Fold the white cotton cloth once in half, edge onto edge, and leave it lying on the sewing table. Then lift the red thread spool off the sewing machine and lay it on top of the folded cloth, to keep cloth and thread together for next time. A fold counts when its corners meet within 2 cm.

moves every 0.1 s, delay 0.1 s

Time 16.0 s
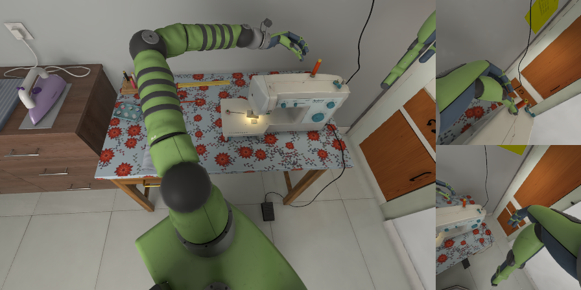C559 R589568333500600500579500562118t515472641i523610644m506610644e565524220 L582629431580534451448500414036t515485646i523434643m506433643e448591382

hold
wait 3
L499498498
L498498498
hold
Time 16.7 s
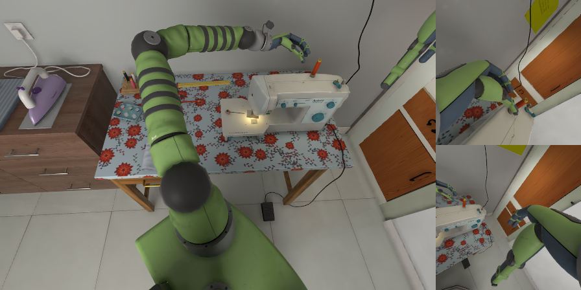C559 R589568333500600500579500562118t515472641i523610644m506610644e565524220 L583630431581534452448500414036t515485646i523434643m506433643e449592382

hold
hold
L503500497t500497500i500502500m500502500
L507501494i500501500m499500500
L515504490t500494501i500503500m500502500
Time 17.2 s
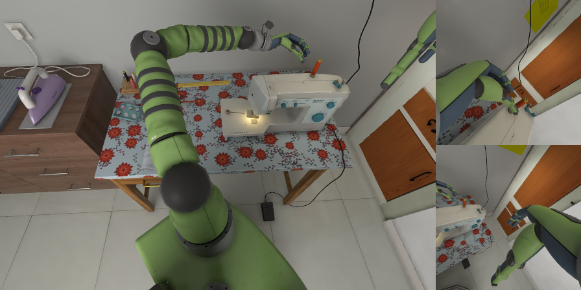C559 R589568333500600500579500562118t515472641i523610644m506610644e565524220 L583630431581534452448500414035t515484646i523434643m506434643e449592382

L520506486t500499500i500499500m500500501
L523508485t500496500i500501500m500501500
L521508486t500502499m500502500
L518506487t500498500i500502500m500501499
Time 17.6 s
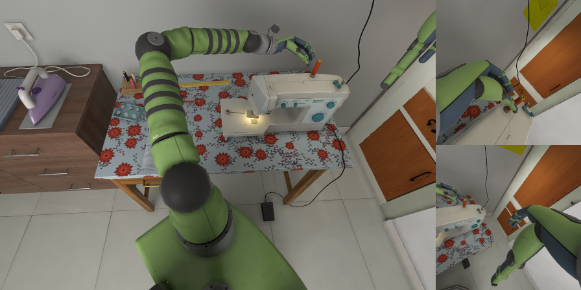C559 R589568333500600500579500562118t515472641i523610644m506610644e565524220 L589632427581534452448500414030t515480647i523435643m506435644e452594384

L514505490t500502500i500500501m500501500
L509503493
L506502495
hold
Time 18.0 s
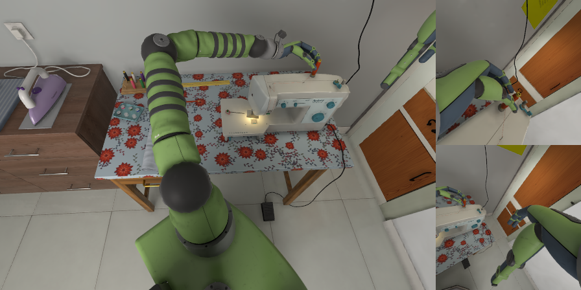C559 R589568333500600500579500562118t515472641i523610644m506610644e565524220 L594634424581534451448500414029t515480647i523436644m506436643e454596385

hold
hold
Lt500495500i500506500m500505500
hold
Lt500495500i500506500m500505500
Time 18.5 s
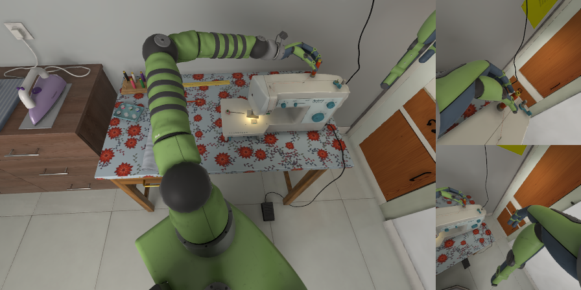C559 R589568333500600500579500562118t515472641i523610644m506610644e565524220 L595635424581534452448500414030t515481647i523436644m506436644e455596385

Lt500495500i500506500m500505500
L500498498i500506499m500505500
Lt500496499i500506499m500505500
Lt500501500i500501499m500505500
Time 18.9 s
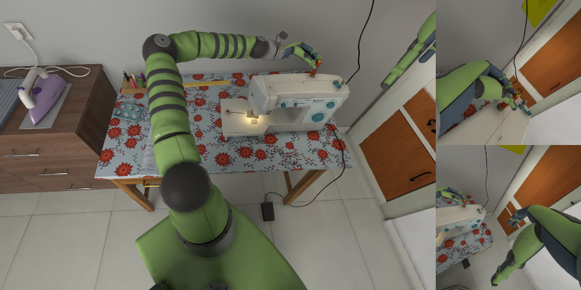C559 R589568333500600500579500562118t515472641i523610644m506610644e565524220 L595635424581534452448500414016t515475647i523444644m506443644e455596385

Lt500497500i499503499m500500499
Lt500494500i499505498m500501498
Lt501489500i499507497m500502498
hold
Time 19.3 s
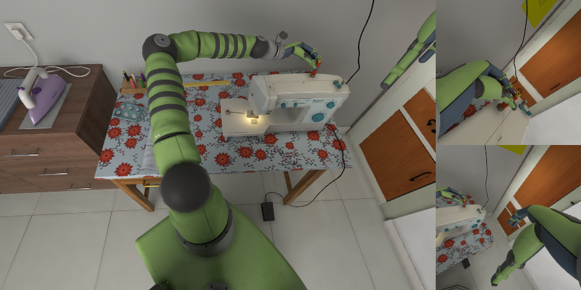C559 R589568333500600500579500562118t515472641i523610644m506610644e565524220 L595635423581534452448500414014t515475646i523445644m506445644e455596385

Li499508497m500504499
hold
hold
hold
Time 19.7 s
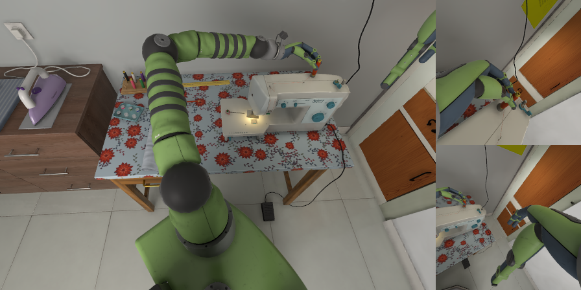C559 R589568333500600500579500562118t515472641i523610644m506610644e565524220 L595635423581534452448500414012t515473646i524446644m506445644e455596385

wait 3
L500498498
L500495498
L500491498
L500485498
L500479498
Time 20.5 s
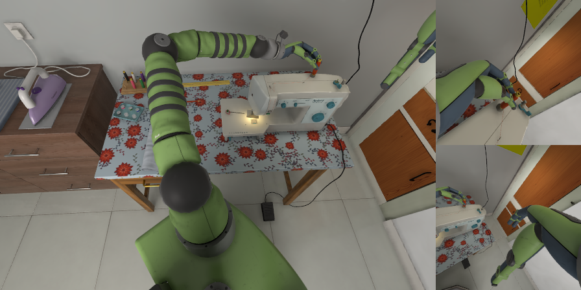C559 R589568333500600500579500562118t515472641i523610644m506610644e565524220 L595634423581534452448500414012t515473646i524446644m506445644e455595385

L500474498
L500471499
L500469499
L500472499
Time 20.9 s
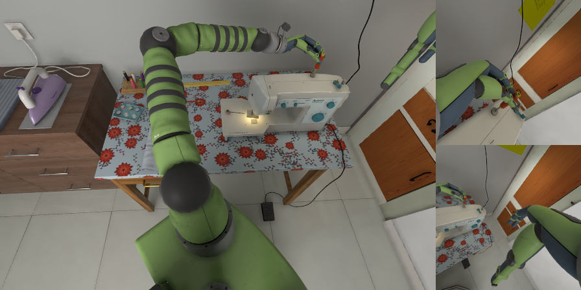C559 R589568333500600500579500562118t515472641i523610644m506610644e565524220 L595626423580534451448500414012t515473646i524446644m506445644e455589383

L500477498t503491500
L500485498
hold
hold
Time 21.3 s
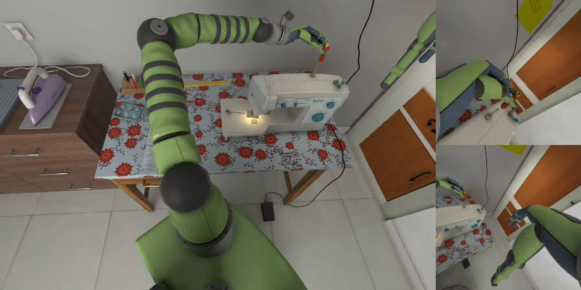C559 R589568333500600500579500562118t515472641i523610644m506610644e565524220 L595618423580534452448500414012t516473647i524446644m506446644e456583381

hold
L494497497501501501500
L486496496503502502500t501492500i498506498
L473493493506504503500t500493500m500502499
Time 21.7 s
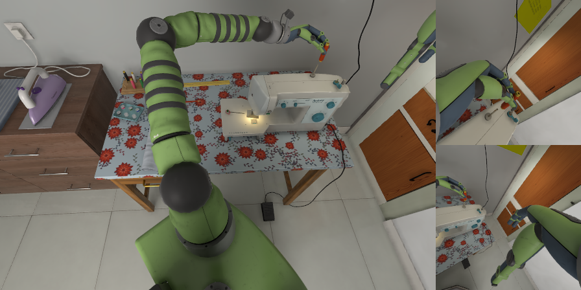C559 R589568333500600500579500562118t515472641i523610644m506610644e565524220 L594618423580535451448500415012t516473647i524446644m506446644e456583381

L461491490509505504500e475481484
L449490488512507506500
L441490486514508507500t501494500i499506498
L437494487515510508500
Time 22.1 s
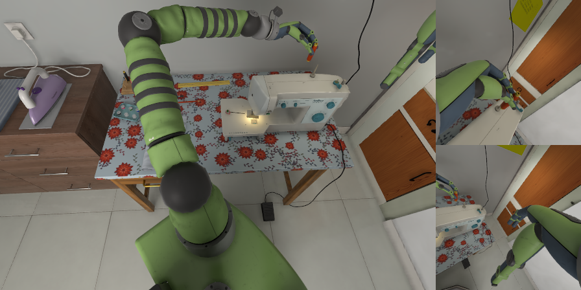C559 R589569333500600500579500562118t515472641i523610644m506610644e565524220 L580616420575545451443507418012t515473647i523446644m506446644e448577376

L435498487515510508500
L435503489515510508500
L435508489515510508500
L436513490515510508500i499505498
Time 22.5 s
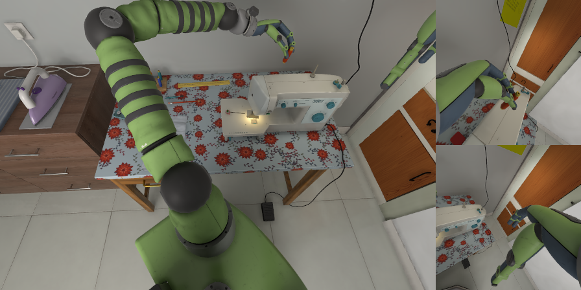C559 R589569333500600500579500562118t515472641i523610644m506610644e565524220 L558616417565560453433515427013t515474646i523446644m506446644e435570366

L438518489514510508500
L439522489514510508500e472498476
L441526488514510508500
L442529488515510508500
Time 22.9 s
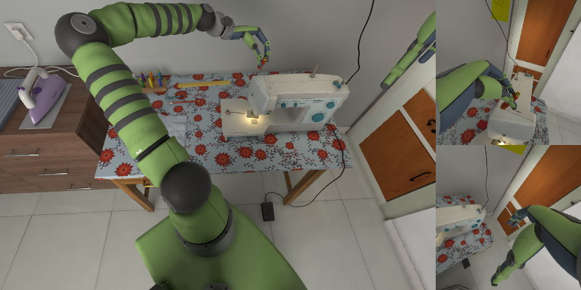C559 R589569333500600500579500562118t515472641i523610644m506610644e565524221 L535624414553574458424520438013t515474646i523446644m506446644e424568357

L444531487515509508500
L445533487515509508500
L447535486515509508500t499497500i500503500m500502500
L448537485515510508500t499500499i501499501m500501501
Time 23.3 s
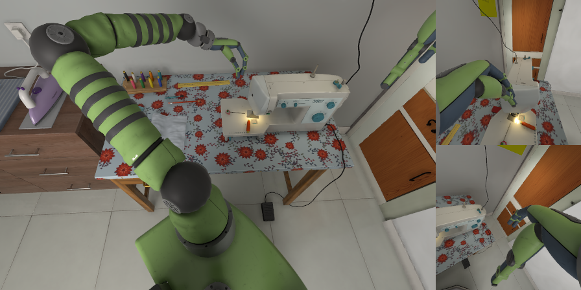C559 R589568333500600500579500562118t515472641i523610644m506610644e565524221 L518634411543584466417523449003t516468647i522451642m506448643e414569348

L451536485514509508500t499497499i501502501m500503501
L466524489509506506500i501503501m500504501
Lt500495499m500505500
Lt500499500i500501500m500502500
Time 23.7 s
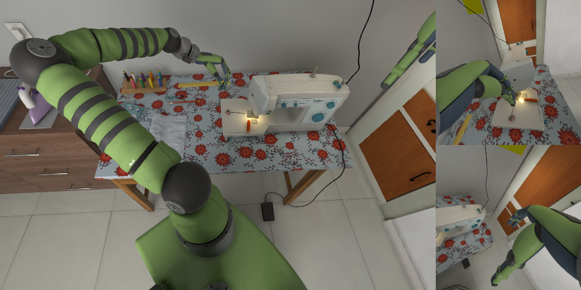C559 R589568333500600500579500562118t515472641i523610644m506610644e565524221 L500647407532592477410522462000t515465646i523453644m506452644e406573341

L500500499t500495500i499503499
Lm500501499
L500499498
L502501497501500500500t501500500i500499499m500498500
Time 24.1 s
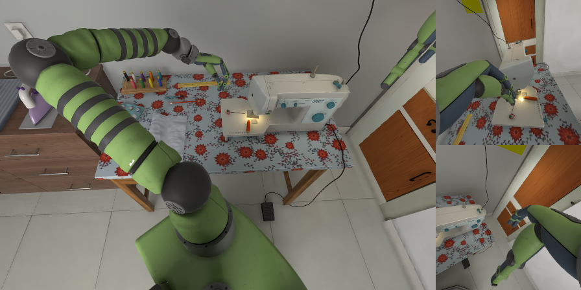C559 R589568333500600500579500562118t515472641i523610644m506610644e565524221 L499648407532592477410522463000t515463646i523453644m506453644e406573340

L504505494503501501500t500510501i501491500m500490501
L508512489506503502500t500518501i500484500m500486500
L512518484509505503500t500518501i499485500m500486500
L517524479513507504500t500511500
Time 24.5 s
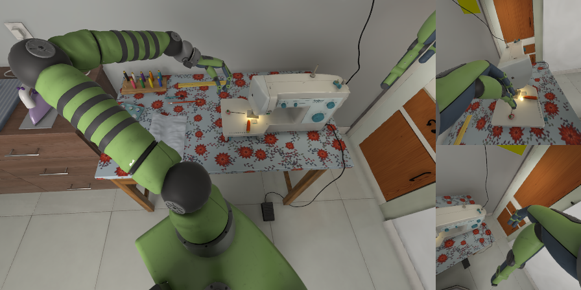C559 R589568333500600500579500562118t515472641i523610644m506610644e565524221 L501650406530593480409522464012t515472647i524445644m506444644e406573340

L520528476517509506500
L522529475519510506500i500499500
L523529475520510507500
L524529476520510507500
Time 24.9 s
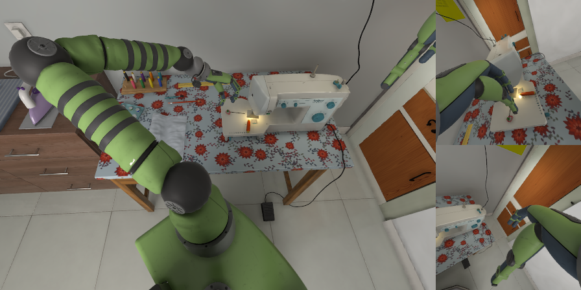C559 R589568333500600500579500562118t515472641i523610644m506610644e565524221 L507661399522597497405521479031t515482647i523436644m506436644e406572341

L526530476520510507500
L526530477520510507500
L527530478519511506500
L527529481519510506500
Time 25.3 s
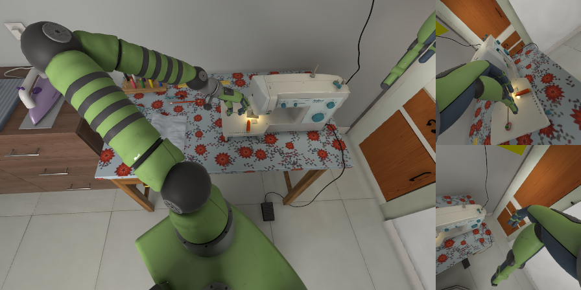C559 R589568333500600500579500562118t515472641i523610644m506610644e565524221 L515671393516598515402517493031t515482647i523436644m506436644e413567345

L527529483518510506500e551482531
L525527488516508505500e552487531
L522525491513506504500e546496530
L517520495509504503500
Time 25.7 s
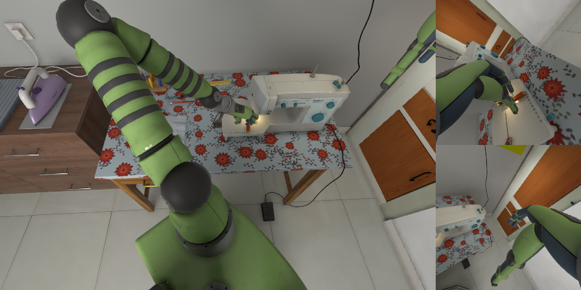C559 R589569333500600500579500562118t515472641i523610644m506610644e565524221 L525682388512593536401509509031t515482647i523436644m506436644e430561356

L512514497
L507508498502501501500
hold
hold
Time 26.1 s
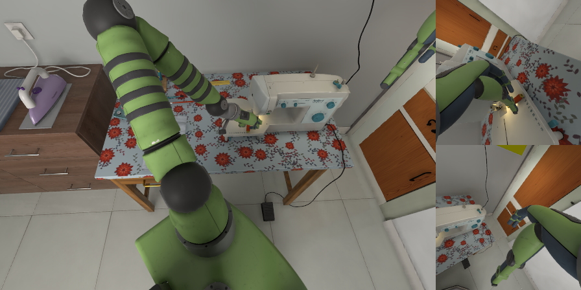C559 R589568333500600500579500562118t515472641i523610644m506610644e565524221 L529687388511590541401506513031t515482647i523436644m506436644e440562363

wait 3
L502501500t500499500m500501500
L504504501i500501500
L507508504
L509512505
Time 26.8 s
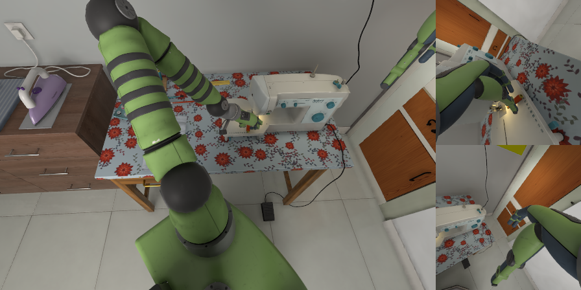C559 R589568333500600500579500562118t515472641i523610644m506610644e565524221 L530688388511590541401506513031t515482647i523436644m506436644e441562364

L509513506e505517515
L507514505e501519514
L504512504e498518511
L502511503e497516509
